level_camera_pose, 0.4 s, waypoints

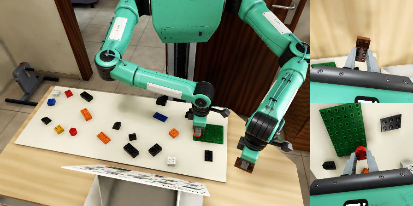R 141 810 591, 0 100 0, -19 0 -98, 25. L 289 784 424, 0 100 -1, -50 -1 -87, 25. Base. Camera 877, -4 73 68, 100 5 0
R535702398500600500481500402025 L572696356500600499450499413025 B500500500

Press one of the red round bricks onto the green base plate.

R535703398500600500481500402000 L572696356500600500450500413000
